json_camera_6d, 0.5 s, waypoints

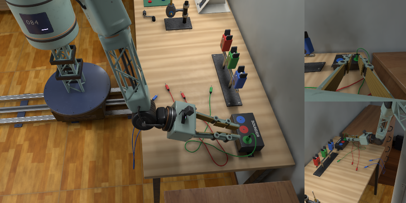R 296 112 918, 96 20 19, -9 87 -48, 28. Camera 920, -2 -56 -82
{"arm": {"position": [0.296, 0.112, 0.918], "rotation": [0.263, -0.440, -0.858, -0.091, 0.875, -0.476], "gripper": 0.028}}

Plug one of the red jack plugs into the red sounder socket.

{"arm": {"position": [0.260, 0.066, 0.940], "rotation": [0.576, -0.062, -0.815, -0.470, 0.790, -0.392], "gripper": 0.028}}
